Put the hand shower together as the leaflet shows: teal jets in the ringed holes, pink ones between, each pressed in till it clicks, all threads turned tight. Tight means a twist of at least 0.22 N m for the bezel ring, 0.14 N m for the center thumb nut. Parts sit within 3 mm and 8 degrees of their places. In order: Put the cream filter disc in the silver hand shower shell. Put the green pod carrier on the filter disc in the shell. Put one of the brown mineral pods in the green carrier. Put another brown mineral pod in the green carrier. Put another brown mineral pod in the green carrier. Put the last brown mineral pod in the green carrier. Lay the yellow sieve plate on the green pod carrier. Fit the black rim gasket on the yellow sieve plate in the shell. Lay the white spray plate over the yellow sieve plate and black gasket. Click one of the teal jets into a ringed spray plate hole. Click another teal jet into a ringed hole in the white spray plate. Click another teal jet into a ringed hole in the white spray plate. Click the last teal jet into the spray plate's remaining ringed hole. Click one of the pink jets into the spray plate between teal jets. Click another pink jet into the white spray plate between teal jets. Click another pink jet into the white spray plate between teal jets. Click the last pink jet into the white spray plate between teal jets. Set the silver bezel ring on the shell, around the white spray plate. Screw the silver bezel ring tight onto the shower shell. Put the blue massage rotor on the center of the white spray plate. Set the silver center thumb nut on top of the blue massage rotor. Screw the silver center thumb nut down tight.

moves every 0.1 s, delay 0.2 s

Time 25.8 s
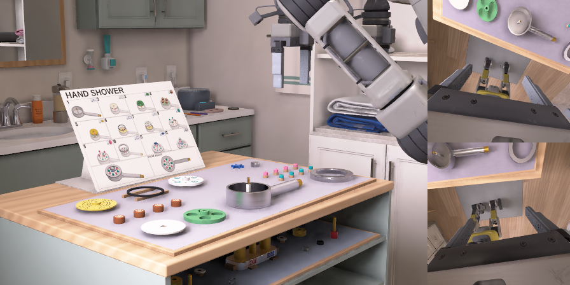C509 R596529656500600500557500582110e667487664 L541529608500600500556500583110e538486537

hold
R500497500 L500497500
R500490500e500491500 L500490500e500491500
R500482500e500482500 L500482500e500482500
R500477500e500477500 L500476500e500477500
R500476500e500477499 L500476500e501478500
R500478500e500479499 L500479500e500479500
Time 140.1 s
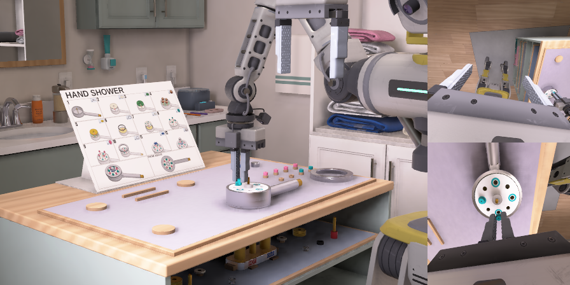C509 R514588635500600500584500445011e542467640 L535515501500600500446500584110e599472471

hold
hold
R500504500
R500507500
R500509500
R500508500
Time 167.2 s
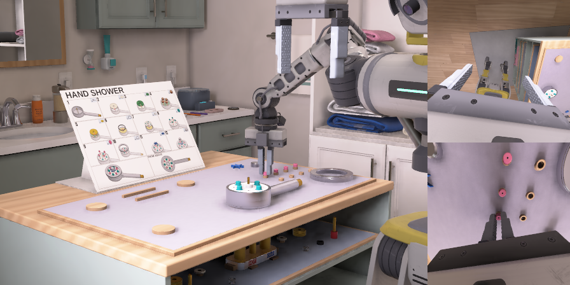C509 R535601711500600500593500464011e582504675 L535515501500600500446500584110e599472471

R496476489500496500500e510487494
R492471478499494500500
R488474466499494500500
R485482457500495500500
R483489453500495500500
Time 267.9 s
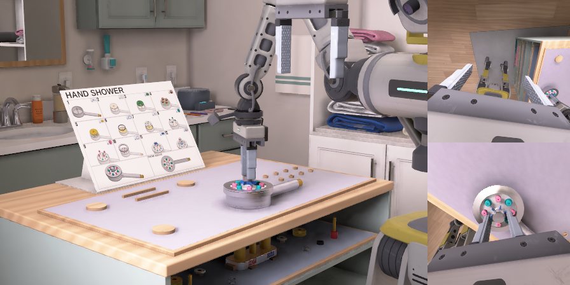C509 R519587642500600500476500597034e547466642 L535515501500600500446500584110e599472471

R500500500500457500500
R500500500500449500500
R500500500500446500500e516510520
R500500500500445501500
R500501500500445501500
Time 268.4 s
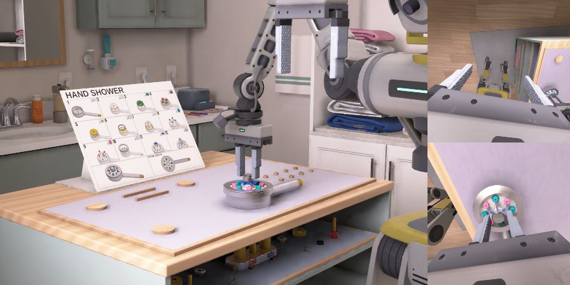C509 R519587642500600500419500559034e552468647 L535515501500600500446500584110e599472471

R501500500500445500500
R500500500500444500500
R500500500501445500500
R500500500501445500500e511512513
R500500500500445500500
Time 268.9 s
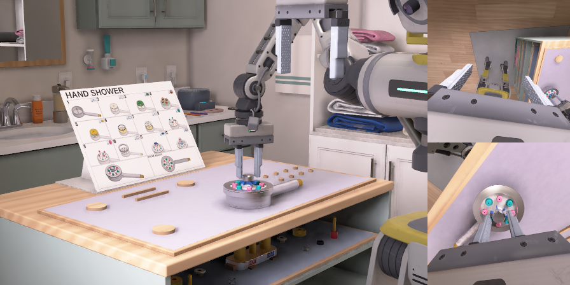C509 R519587642500600500408500460034e560474657 L535515501500600500446500584110e599472471

R500500500500445500500
R500500500500444500500
R500500499500444500500
R500500500500445500500
R501500500500445500500
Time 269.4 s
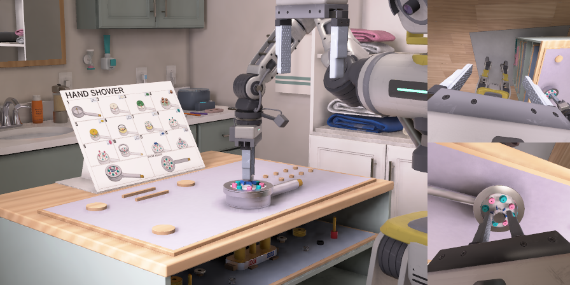C509 R519587642500600500487500401034e565480663 L535515501500600500446500584110e599472471

R500500500500445500500
R500501500500444500500
R500501500500446500500e505510507
R500500500500453500500
R500500500500462500481
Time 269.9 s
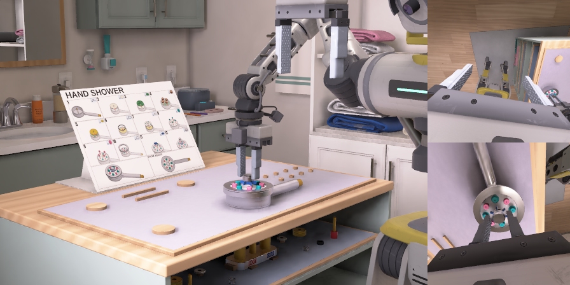C509 R519588642500600500578500438034e567484666 L535515501500600500446500584110e599472471

R500500500500478500500
R500500500500492500500
hold
hold
hold
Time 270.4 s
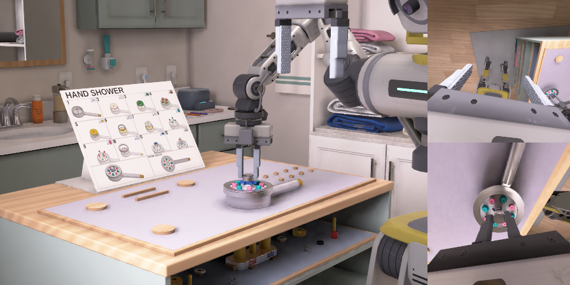C509 R519588642500600500598500479027e569487668 L535515501500600500446500584110e599472471

R500500500500515500500
R500500500500530500500
R500500500500542500500
R500500500500549500500
R500500500500553500500e497495496
R500500500500553500500
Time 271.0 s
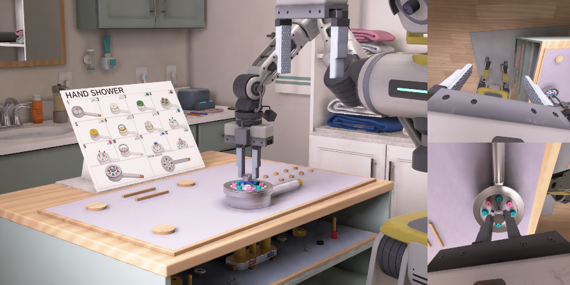C509 R519588642500600500583500444027e568485667 L535515501500600500446500584110e599472471

R500500500500553500500
R500500500500553500500
R500500500500553500500
R500499501500554500500
R500499501500554500500e494492493
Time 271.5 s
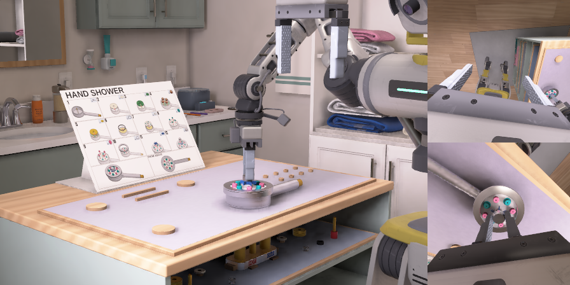C509 R519588642500600500499500400027e565481664 L535515501500600500446500584110e599472471

R500499501500553500500
R500499501500553500500
R500500501500553500500
R500500501500554500500
R500501501500554500500e489491488
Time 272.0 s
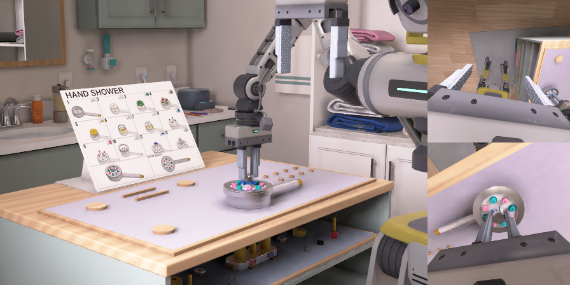C509 R519588642500600500416500446027e561476659 L535515501500600500446500584110e599472471

R500502501500553500500
R500503502500553500500
R501504501500554500500
R501505501500553499500
R501504501500547499500
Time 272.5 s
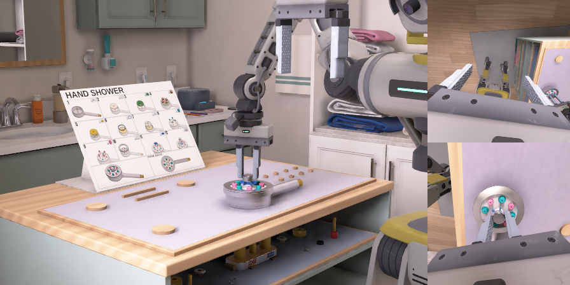C509 R519588642500600500408500540027e555471652 L535515500500600500446500584110e599472471

R500503501500537500500
R500503501500522500500
R500502501500509500500
hold
hold
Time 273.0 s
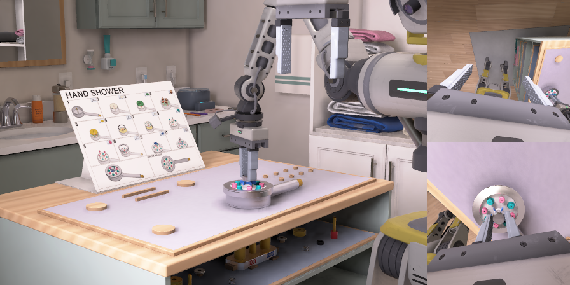C509 R519588642500600500457500590027e548467644 L535515500500600500446500584110e599472471

R500501501
R500500501500501500514e497499497
Re497499496
R500500500
hold
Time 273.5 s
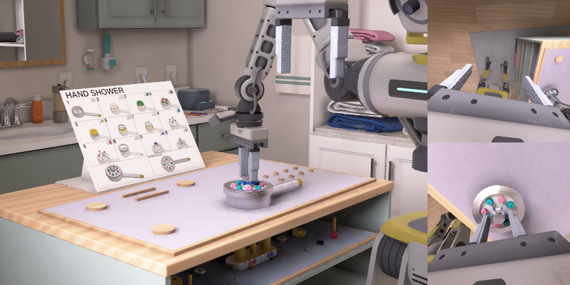C509 R519588642500600500460500591040e547467643 L535515501500600500446500584110e599472471

R500499500500500500506
R500494500
R499487500500500500522e523498510
R493477504e541504524
R486469511500500500518e545511529
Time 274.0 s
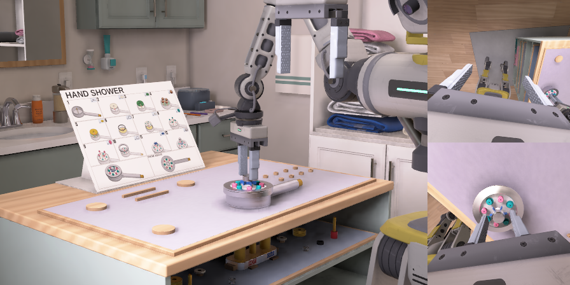C509 R519587642500600500460500592061e548466643 L535515501500600500446500584110e599472471

R476468519e530512523
R469472523500500499518e509511514
R466476523e496510510
R469480522500500500506
R477486517
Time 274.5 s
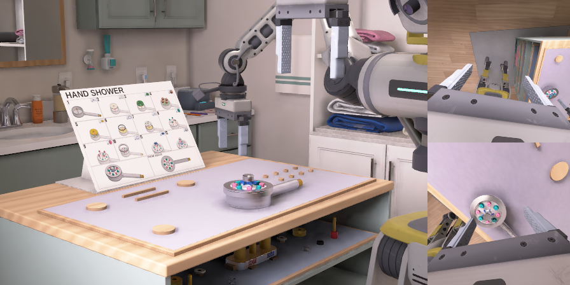C509 R508571650500600500460500592104e564470654 L535515501500600500446500584110e599472471

R486492510
R493497504
hold
hold
hold
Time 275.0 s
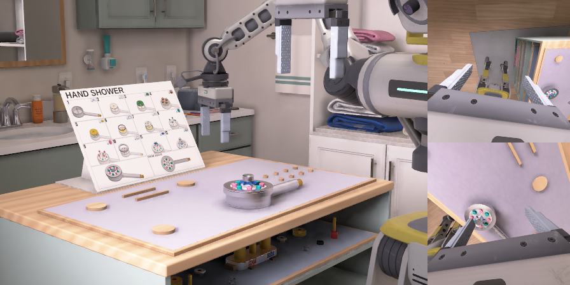C509 R499566656500600500460500592110e561473656 L535515501500600500446500584110e599472471

hold
hold
hold
hold
hold
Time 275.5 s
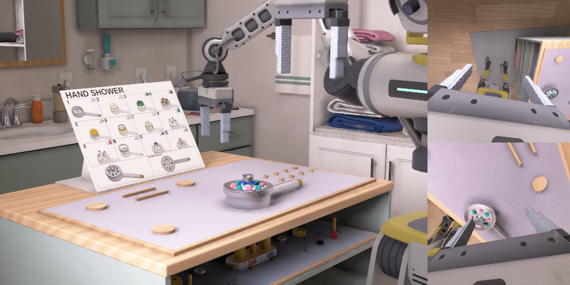C509 R499566656500600500460500592110e561473656 L535515501500600500446500584110e599472471

hold
hold
hold
hold
hold
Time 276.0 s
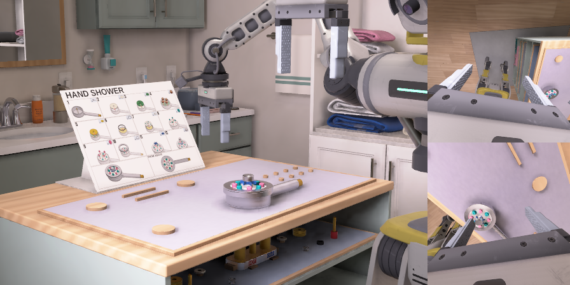C509 R499566656500600500460500592110e561473656 L535515501500600500446500584110e599472471

done
